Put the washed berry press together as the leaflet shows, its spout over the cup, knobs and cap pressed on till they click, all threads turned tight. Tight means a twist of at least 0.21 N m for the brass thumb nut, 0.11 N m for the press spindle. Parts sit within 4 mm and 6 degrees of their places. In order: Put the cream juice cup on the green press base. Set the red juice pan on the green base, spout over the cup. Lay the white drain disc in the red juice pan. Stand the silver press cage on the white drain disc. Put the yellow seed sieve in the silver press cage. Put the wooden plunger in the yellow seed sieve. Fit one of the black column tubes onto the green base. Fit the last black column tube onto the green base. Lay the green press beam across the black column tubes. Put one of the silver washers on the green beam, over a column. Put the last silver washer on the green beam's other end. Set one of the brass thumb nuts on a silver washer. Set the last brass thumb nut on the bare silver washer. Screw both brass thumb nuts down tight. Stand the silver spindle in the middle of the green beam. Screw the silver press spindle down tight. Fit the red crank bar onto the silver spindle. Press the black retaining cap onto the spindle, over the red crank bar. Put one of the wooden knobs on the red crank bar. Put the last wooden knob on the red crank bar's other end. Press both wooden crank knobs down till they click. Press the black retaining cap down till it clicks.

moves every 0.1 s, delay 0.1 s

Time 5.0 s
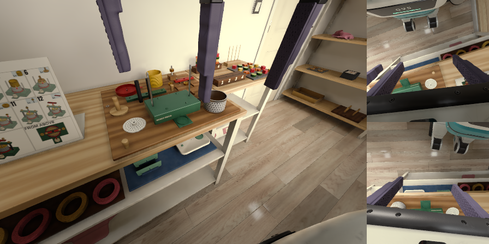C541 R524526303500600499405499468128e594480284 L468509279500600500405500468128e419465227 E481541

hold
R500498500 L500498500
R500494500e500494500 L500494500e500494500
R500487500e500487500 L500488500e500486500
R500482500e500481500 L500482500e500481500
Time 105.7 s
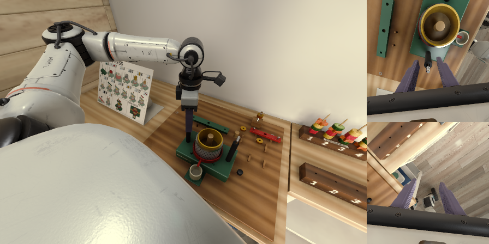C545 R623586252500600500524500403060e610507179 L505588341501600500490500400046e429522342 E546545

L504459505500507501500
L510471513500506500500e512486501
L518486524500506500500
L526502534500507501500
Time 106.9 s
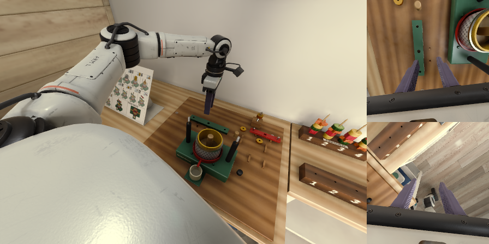C545 R623587252500600500524500403060e610507179 L530602373500600499458499409046e459525347 E546545

L509547514501507499500
L508539511501506500500
L506529507501504500500
L503519504501502499500
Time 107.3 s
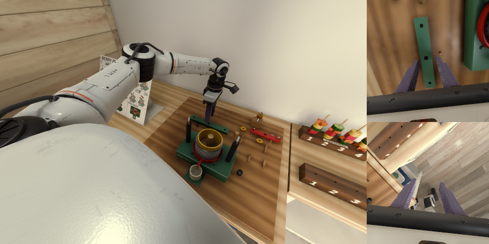C545 R623587252500600500524500403060e610507179 L534621378499600499449499414046e468535346 E546545

L501510502501501499500
hold
hold
hold
L500503500
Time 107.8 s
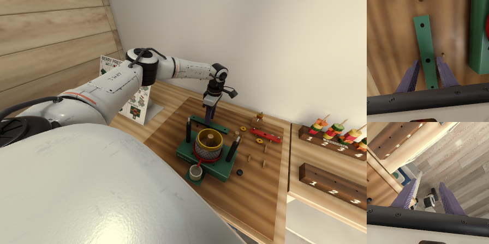C545 R623587252500600500524500403060e610507179 L534624379500600500448500415046e470538346 E546545

L500507500
L500512500
L500514500
L500511499
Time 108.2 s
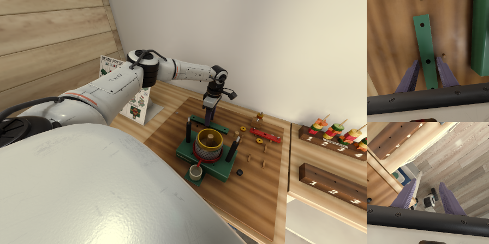C545 R623587252500600500524500403060e610507179 L534628379500600500448500415046e471540345 E546545

L500507500
hold
hold
L500500500500500500476
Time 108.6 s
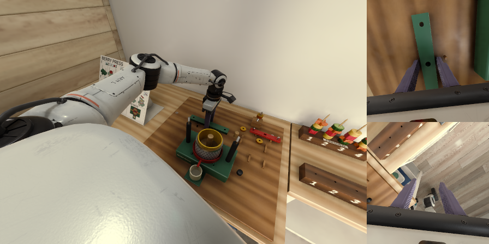C545 R623587252500600500524500403060e610507179 L534631379500600500448500415046e471541345 E546545

hold
hold
hold
hold
hold
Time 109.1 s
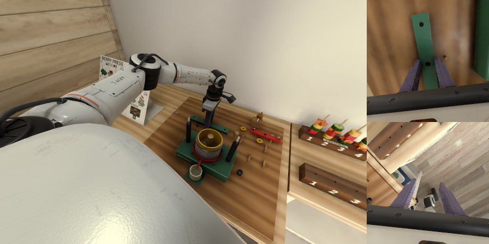C545 R623587252500600500524500403060e610507179 L534631379500600500448500415036e471541345 E546545

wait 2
L500494498
L499485496
L498472492
L498461485
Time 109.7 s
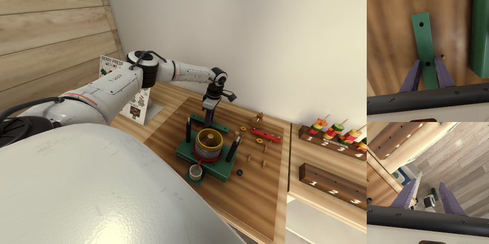C545 R623587252500600500524500403060e610507179 L534625377500600500448500415036e468537346 E546545

L496456478e484474503
L495456473
L494457471
L494457470
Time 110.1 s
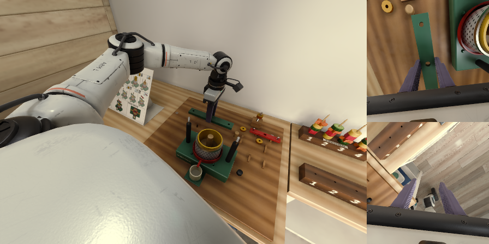C545 R623587252500600500524500403060e610507179 L532606366501600501448501415036e459527347 E546545

L494457469
L494458468
L494459467
L494462465
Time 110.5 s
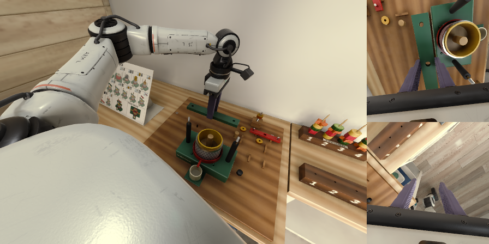C545 R623587252500600500524500403060e610507179 L529588352501600501448501415036e453520346 E546545

L494467462e495483496
L493475460e496485496
L493487463e497493498
L494498470e499497499
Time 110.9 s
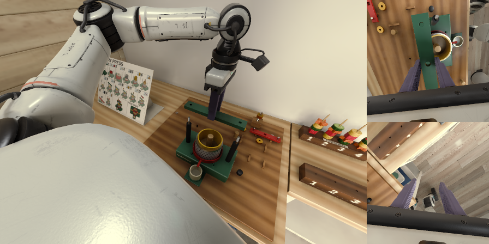C545 R623587252500600500524500403060e610507179 L526577335500600501448501415036e451514345 E546545

L496504480
L498505489
L500503496
hold
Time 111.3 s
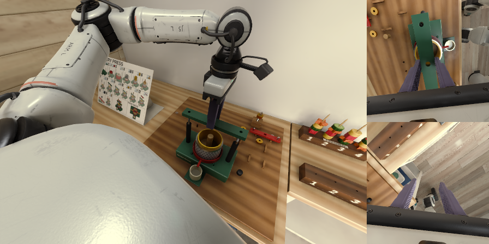C545 R623587252500600500524500403060e610507179 L524579329500600500448500415036e451514345 E546545

hold
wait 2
L500502499
L500504499
L500504500
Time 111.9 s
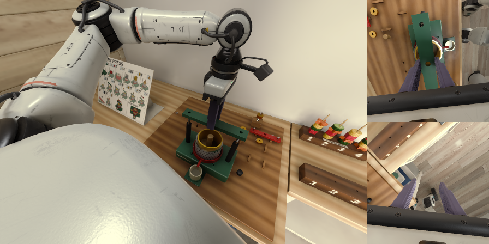C545 R623587252500600500524500403060e610507179 L525580329500600500448500415036e451515345 E546545

L500504500
L500505500
L500505500
L500504500
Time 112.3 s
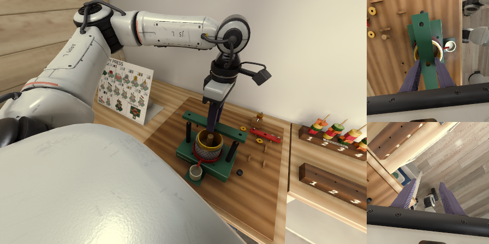C545 R623587252500600500524500403060e610507179 L525582329500600500448500415036e451515345 E546545

L500504500
L500505500
L500505500
L500504500
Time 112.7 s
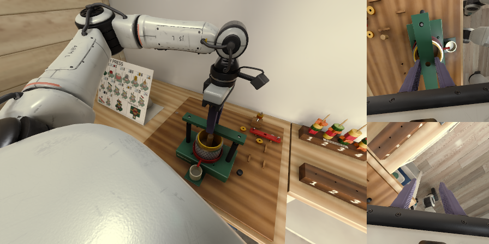C545 R623587252500600500524500403060e610507179 L525585329500600500448500415036e451517345 E546545

L500504500
L500505500
L500505500
L500499500
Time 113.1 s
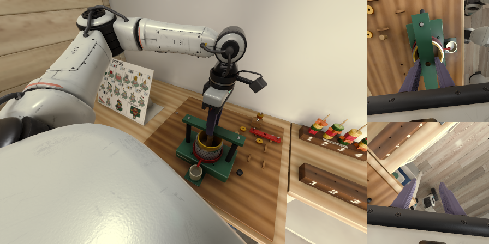C545 R623587252500600500524500403060e610507179 L525586330500600500448500415036e451517345 E546545

hold
hold
hold
hold
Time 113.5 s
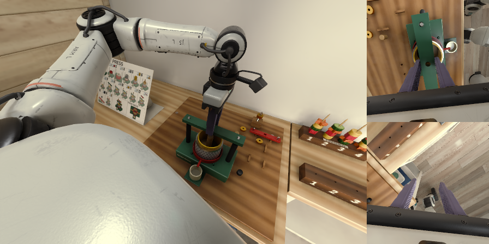C545 R623587252500600500524500403060e610507179 L525586329500600500448500415036e451517345 E546545

hold
L499500500
L498501501
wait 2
L500501500
L502501499
L503501498
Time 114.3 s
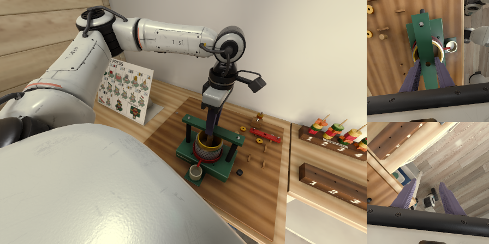C545 R623587252500600500524500403060e610507179 L524586330500600500448500415036e451517345 E546545

hold
L501500500500500500500
L500498500
hold
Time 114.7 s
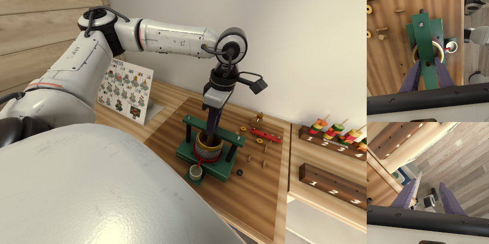C545 R623587252500600500524500403060e610507179 L525587329500600500448500415036e452517345 E546545

hold
L500499500
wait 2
L500501500
L500503500
L500504500
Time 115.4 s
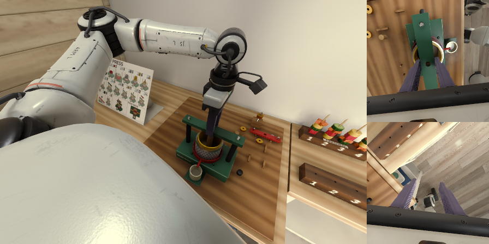C545 R623587252500600500524500403060e610507179 L525587329500600500448500415036e451518345 E546545

L500504500
L500504500
L500504500
hold
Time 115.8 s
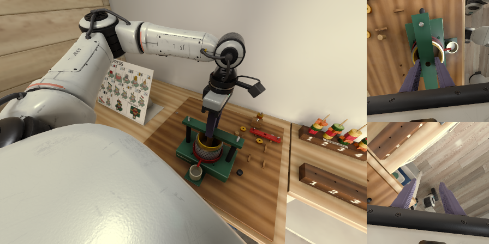C545 R623587252500600500524500403060e610507179 L525589329500600500448500415036e451518346 E546545

L500499500
hold
hold
hold
hold
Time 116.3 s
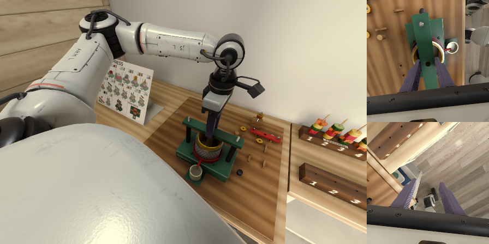C545 R623587252500600500524500403060e610507179 L525590329500600500448500415036e451519346 E546545

hold
L500500500500500500510
hold
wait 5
L499496501500499500500
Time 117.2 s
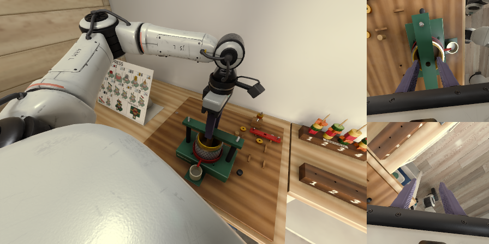C545 R623587252500600500524500403060e610507179 L525590329500600500448500415046e451519346 E546545

L499490502500497500500
L497480507500494500500
L493472514500490500487
L489474524500487500500
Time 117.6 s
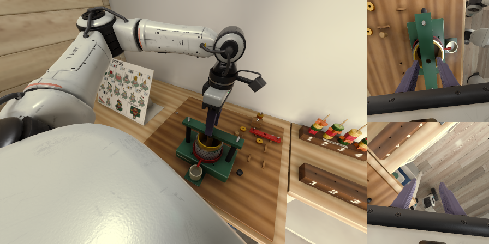C545 R623587252500600500524500403060e610507179 L524583332500600500454500411046e449516345 E546545

L485482532500486500500
L482495538500485500500
L480507542501484501500
L480516543501483501500e485508499
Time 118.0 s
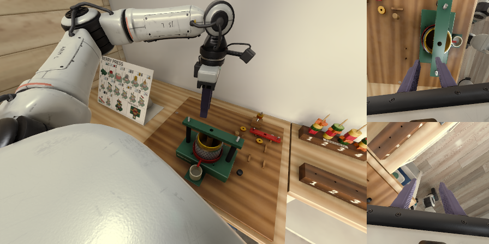C545 R623587252500600500524500403060e610507179 L517577347500600500475500403033e441518344 E546545

L480520543500483500500e485506498
L480521542500484500500e488508499
L481522540501484500500
L482525539501484500500
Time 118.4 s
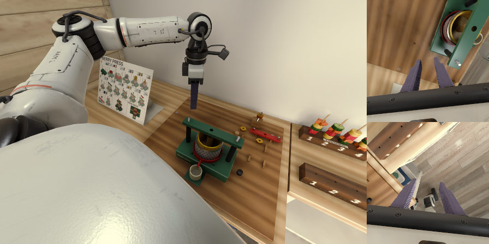C545 R623587252500600500524500403060e610507179 L508586366500600499501499400033e436522344 E546545

L482527539501483500500
L482529538501483500500
L483530536501484500500
L485532534501484500500
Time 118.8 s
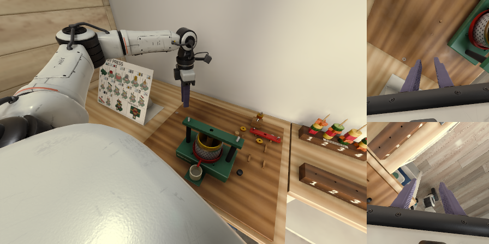C545 R623587252500600500524500403060e610507179 L499599383500600499527499404033e436527345 E546545

L486534532501484500500
L486536530501488500500
L488536528501493500500
L490531524501497500500
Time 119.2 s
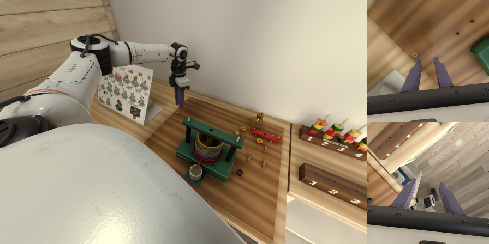C545 R623587252500600500524500403060e610507179 L493612395500600499545500411033e439531346 E546545

L492525518
L495518512
L498512506
L500507503
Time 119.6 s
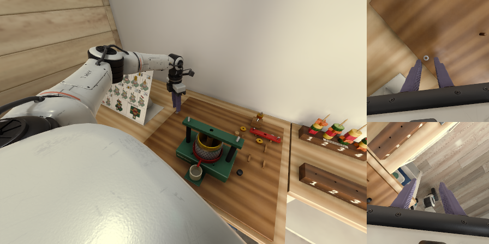C545 R623587252500600500524500403060e610507179 L490624404500600500548500412033e446538347 E546545

L500502501
hold
hold
L500503500
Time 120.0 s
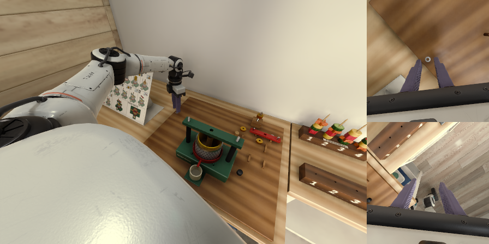C545 R623587252500600500524500403060e610507179 L489626404500600500548500412033e446538347 E546545

L500508500
L500512500
L500514500500499500500
L500511500
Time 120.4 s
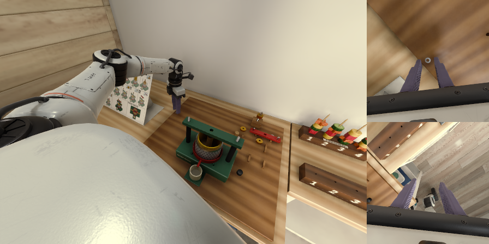C545 R623587252500600500524500403060e610507179 L489629404500600500548500412033e447539347 E546545

L500507500
hold
hold
L501502501500500500479
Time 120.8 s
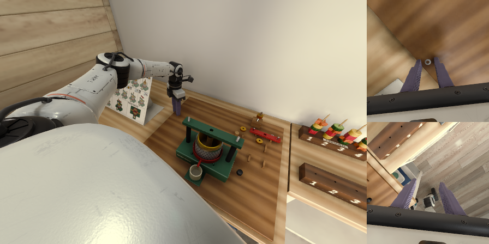C545 R623587252500600500524500403060e610507179 L489632405500600500548500413033e447541347 E546545

hold
hold
L500502500
hold
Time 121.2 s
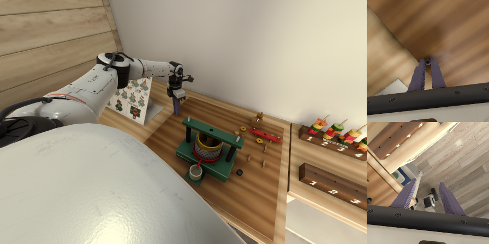C545 R623587252500600500524500403060e610507179 L490632405500600500549500413014e448541347 E546545

hold
L501496498500501500500
L503489496
L511481488500502500500e493486500
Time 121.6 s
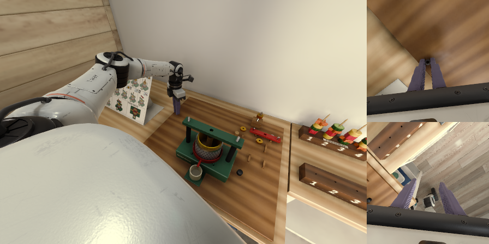C545 R623587252500600500524500403060e610507179 L490629404500600500548500412014e446540347 E546545

L520477477500503500500e493482501
L526476470500503500500
L529477466500503500500
L529478465499504500500
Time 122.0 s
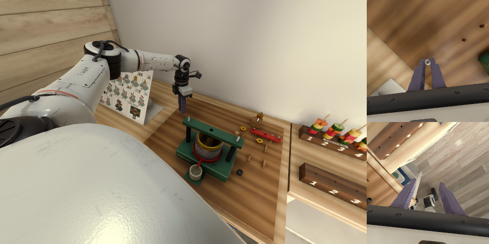C545 R623586252500600500524500403060e610507179 L501619391500600501544501410014e443532347 E546545

L530478465499504500500
L531478465499504500500
L531478465499504500500
L530478465499504500500
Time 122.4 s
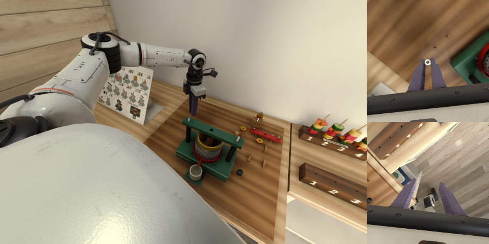C545 R623586252500600500524500403060e610507179 L513610378500600501538500408014e445529347 E546545

L530477466500503500500
L529478467500503500500e520488500
L527479469499504500500e520487499
L523481474499503500500
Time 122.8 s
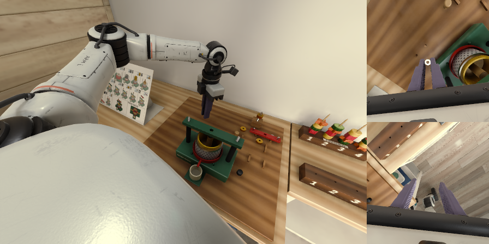C545 R623587252500600500524500403060e610507179 L527599361500600501533501405014e454523346 E546545

L518485479499502500500
L512490486
L507495492500501500500
L503498496
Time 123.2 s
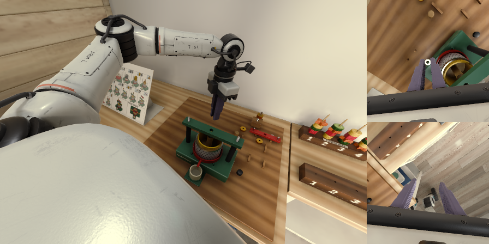C545 R623587252500600500524500403060e610507179 L533594354500600500531500405014e459521346 E546545

hold
hold
hold
B500500503
B500500510
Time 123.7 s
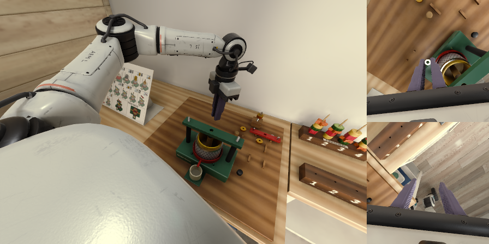C545 R623587252500600500524500403060e610507179 L534594354500600500530500405014e459521346 E546545

B500500521
L499500501 B500500532
R499500501 B500500542
B500500551
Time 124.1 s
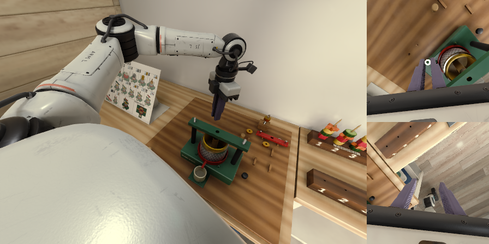C545 R623587252500600500524500403060e610507181 L533594354500600500530500405014e456521345 E546545

R500500501 L499500500 B500500559
R500500501 B500500566
B500500571
B500500574
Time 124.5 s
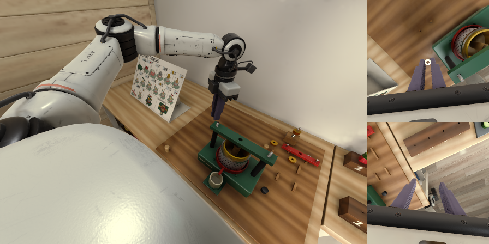C545 R623587252500600500524500403060e611507183 L533594354500600500530500405014e455521345 E546545

B500500575
B500500576
B500500575
B500500572
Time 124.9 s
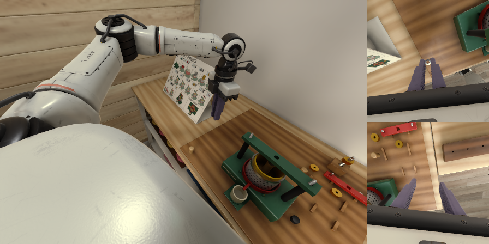C545 R623587252500600500524500403060e611507183 L533594354500600500530500405014e455521345 E546545

B500500567
L500500500 B500500561
B500500553
B500500544
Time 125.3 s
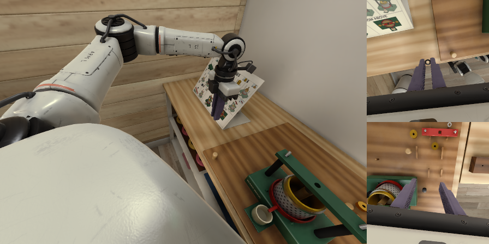C545 R623587252500600500524500403060e610507182 L533594354500600500530500405014e456521345 E546545

B500500535
L501500500 B500500525
R500500499 B500500514
R501500498 L502500499
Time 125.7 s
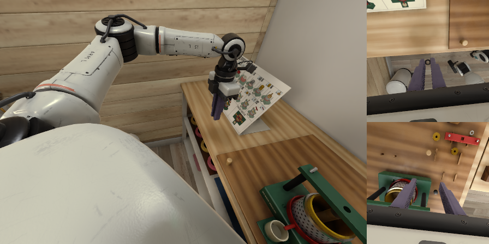C545 R623587252500600500524500403060e610507179 L533594354500600500530500405014e459521346 E546545

hold
hold
hold
hold
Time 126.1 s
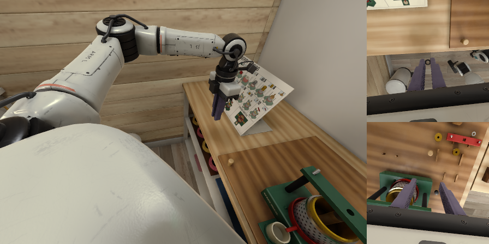C545 R623587251500600500524500403060e610507179 L534594354500600500530500405014e459521346 E546545

E495500
E476500
E447500
E413500
E385500
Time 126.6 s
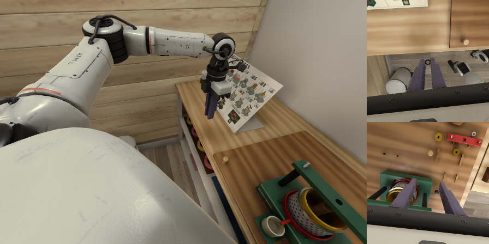C545 R619587268500600500537500407060e616507194 L516594357500600500543500410014e444521339 E538545

E367500
E363500
E371500
E392500
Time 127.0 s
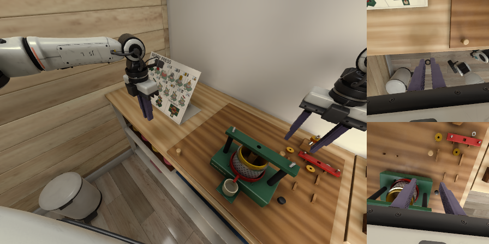C545 R579587327500600500581500442060e616507263 L444594347500600500585500447014e393521292 E506545

E423500
hold
hold
hold
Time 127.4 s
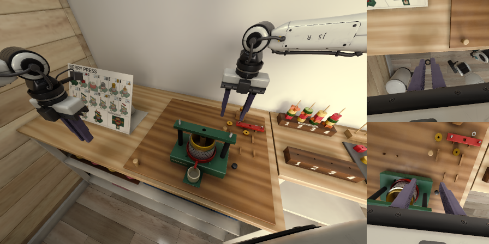C545 R544587348500600500596500471060e599507299 L410594323500600500597500477014e379521255 E487545

hold
hold
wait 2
R504503503500500500472 L506498501
R510507506 L514497502500501500500
